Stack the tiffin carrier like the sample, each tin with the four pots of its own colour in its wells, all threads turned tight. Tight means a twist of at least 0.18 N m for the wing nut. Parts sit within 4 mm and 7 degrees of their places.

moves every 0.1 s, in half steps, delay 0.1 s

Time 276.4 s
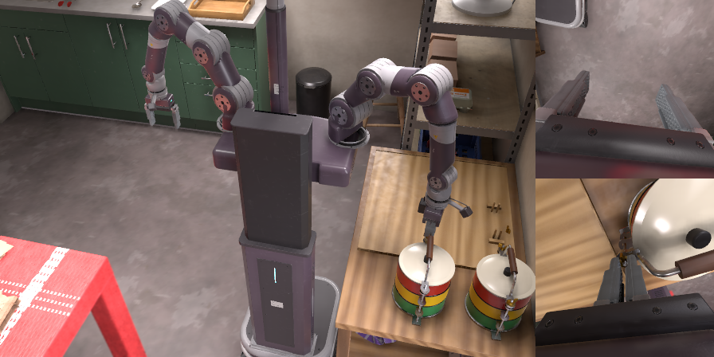C542 R609807516500600500469500405010e595683532 L387790651500600500404499527094e417674631

R500496502498382502500
R502498500498380500500
R502500502500380502500
R500500502500382502500
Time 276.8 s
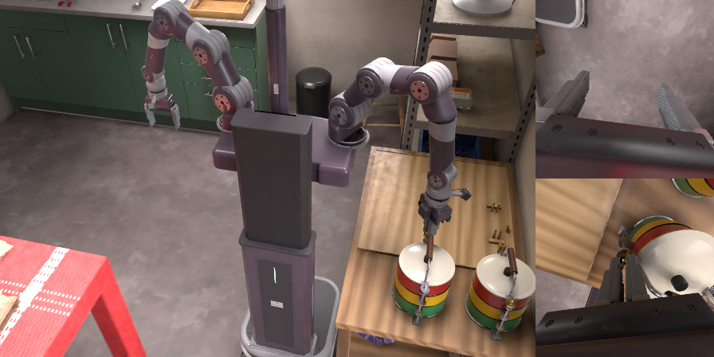C542 R609806516500600499544499410010e595682532 L387790651500600500404500527094e417674631

R500500500500382502500
R500500500500382502500
R500498502500380502500
R500498502500380502500
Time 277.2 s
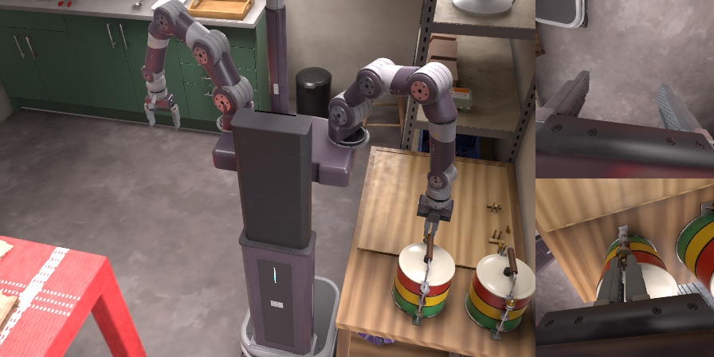C542 R609806516500600499599500489010e595683532 L387790651500600500404500527094e417674631

R502500502500380502500
R500500502500382502500
R500500502500382500500
R500506502500382500500
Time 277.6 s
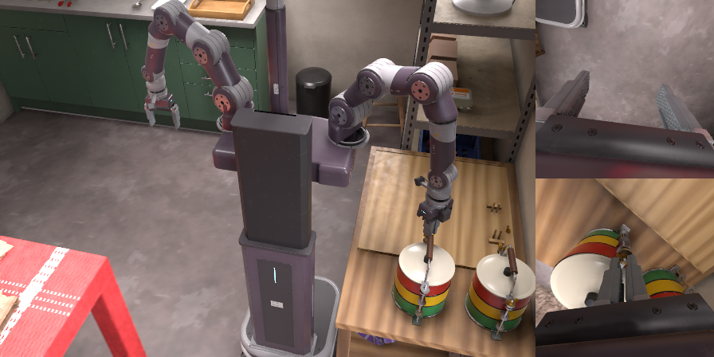C542 R609806516500600499571500571010e595682532 L387790651500600500404500527094e417674631

R500512500500388502500
R500508500498430502500
R502502502498474500500
hold
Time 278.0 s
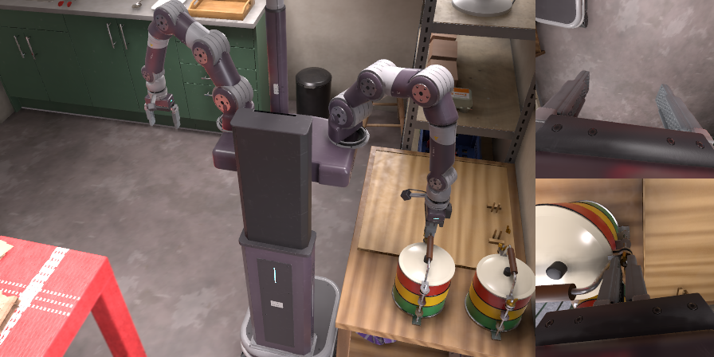C542 R609808516500600499514501599010e596684531 L387790651500600500404500527094e417674631

hold
R500502500500542500500
R500506500502582500500
R500506502502600498500
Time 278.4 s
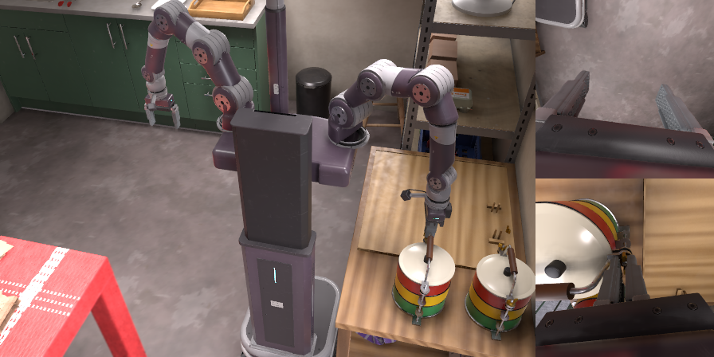C542 R609809516500600499533501594010e596685531 L387790651500600500404500527094e417674631

R502502502500604498500
R500500502500606500500
R500498502500606500500
R502498502500608498500
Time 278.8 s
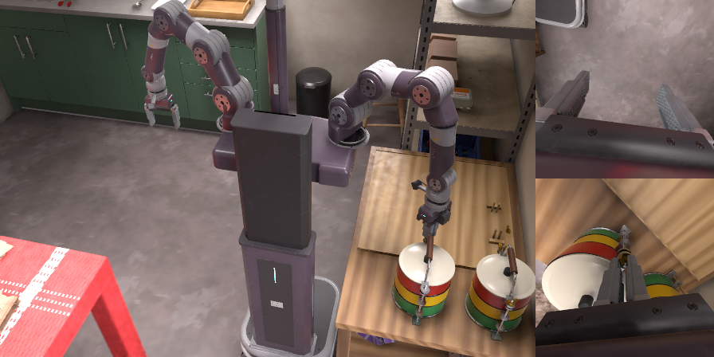C542 R609809516500600500585500553010e596685531 L387790651500600500404500527094e417674631

R502500502500606498500
R502500500500606498500
R502500502500608498500
R502500502500606500500
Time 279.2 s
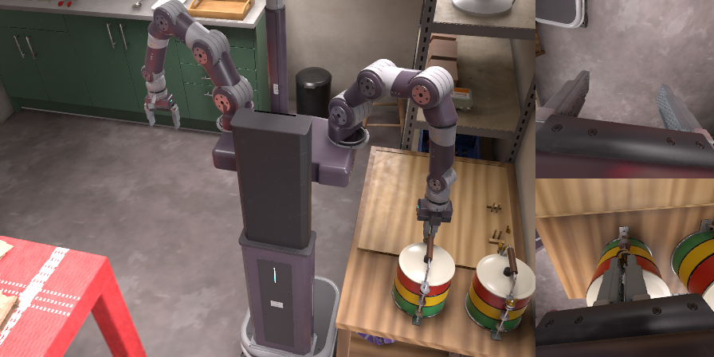C542 R609809516500600500597500475010e596685531 L387790651500600500404500527094e417674631

R502500500500608500500
R502498500500608498500
R502498500500608498500
R502500500500608498500
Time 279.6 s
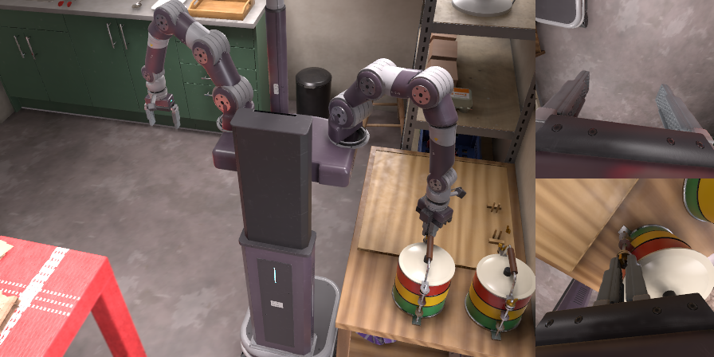C542 R609809516500600500550500413010e596685531 L387790651500600500404500527094e417674631

R502498500500606498500
R500492500500606498500
R500488500500592500500
R500486502500512500500
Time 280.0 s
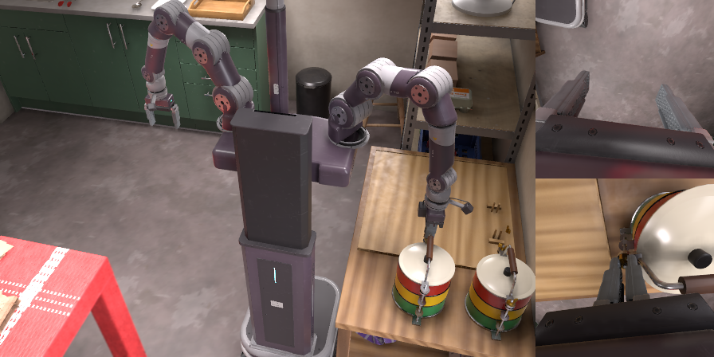C542 R609809516500600500471500404010e595685531 L387790651500600500404500527094e417674631

R500488502500432502500
R500494502498392502500
R502498500498382500500
R500500502500380502500
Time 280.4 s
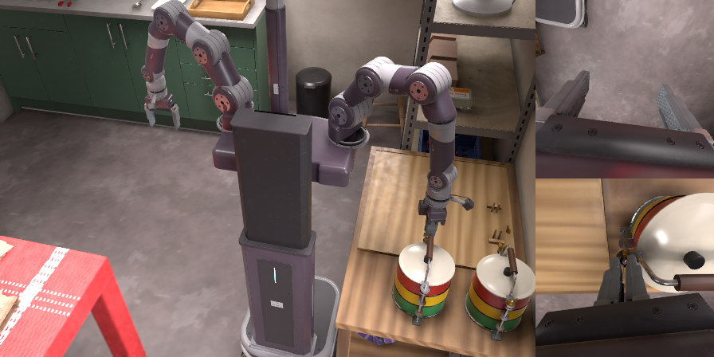C542 R609807516500600499512499401010e594683532 L387790651500600500404500527094e417674631

R500500502500380502500
R500500502500380502500
R500498500500382502500
R500498502500380502500
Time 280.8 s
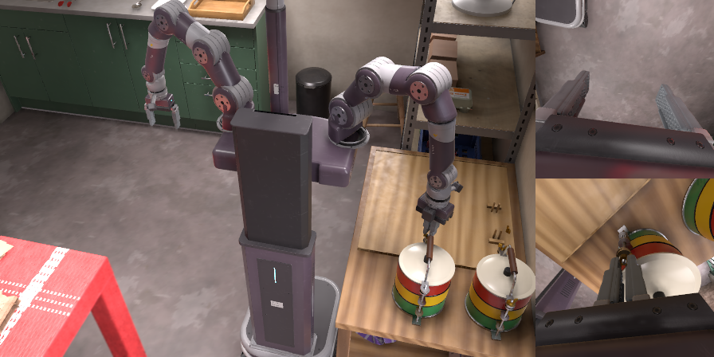C542 R609807516500600499585500447010e594683532 L387790651500600500404500527094e417674631

R500500502500380502500
R502500502500380502500
R502500502500382500500
R500500500500382500500
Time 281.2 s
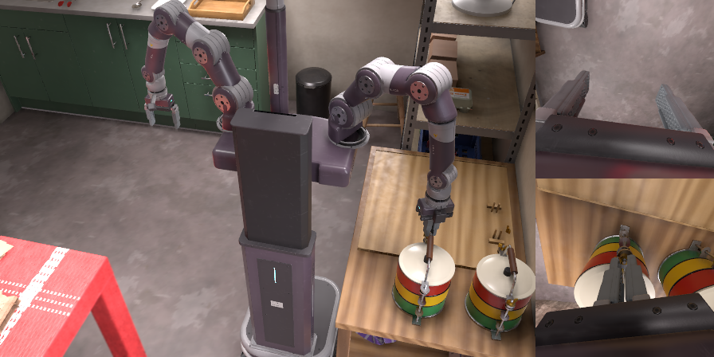C542 R609807516500600499597500524010e595683532 L387790651500600500404500527094e417674631

R500500500500380502500
R500504502498382502500
R500510502498390502500
R500508502500430502500
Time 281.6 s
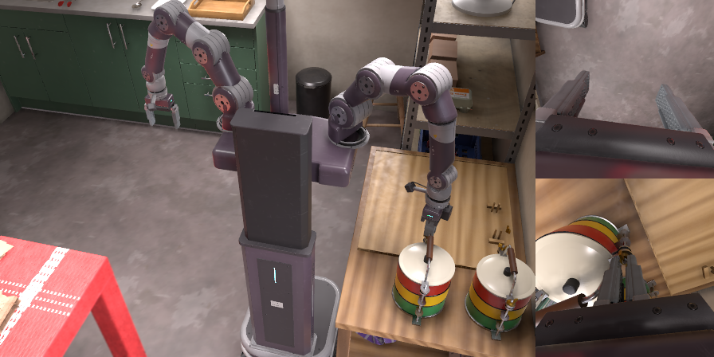C542 R609807516500600499533501594010e595684532 L387790651500600500404500527094e417674631

R502502500500476500500
hold
hold
R500504502500540500500
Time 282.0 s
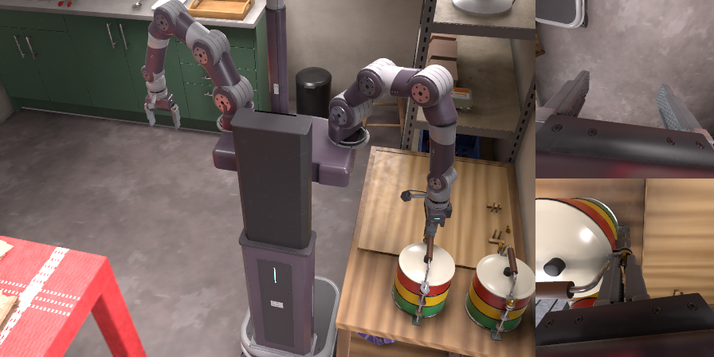C542 R609808516500600499513501599010e595684531 L387790651500600500404500527094e417674631

R500506502500582500500
R502504500500604498500
R502502500500614498500
R500500502500618498500
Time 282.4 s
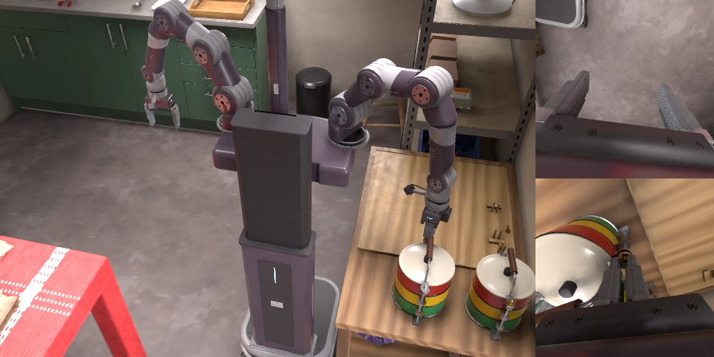C542 R609809516500600499568500573010e595685531 L387790651500600500404500527094e417674631

R500500502500618498500
R500500502502620498500
R502500502502620498500
R502498502500620500500
